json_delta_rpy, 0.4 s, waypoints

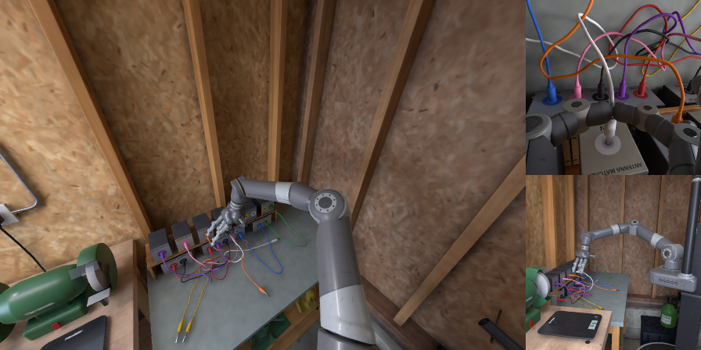R 669 249 150, -4 28 -96, -47 84 27, 0, tips 0 -13 159, 30 96 176, 0 9 161, -30 96 176. Base. Camera 30 147 846, 86 -9 -49, -11 -99 0

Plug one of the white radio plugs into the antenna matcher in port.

{"arm": {"position": {"x": 13.7, "y": 6.6, "z": 0.9}, "rotation": {"roll": 2.4, "pitch": -3.9, "yaw": 0.8}, "thumb": {"thumb_x": 0.0, "thumb_y": 6.3, "thumb_z": -4.0}, "index": {"index_x": 0.0, "index_y": 0.1, "index_z": 0.1}, "middle": {"middle_x": 0.0, "middle_y": -9.5, "middle_z": -5.6}, "ring": {"ring_x": 0.0, "ring_y": -0.3, "ring_z": 0.4}}, "base": {"forward": 0.2, "left": 0.0, "turn_left": 0.0}}
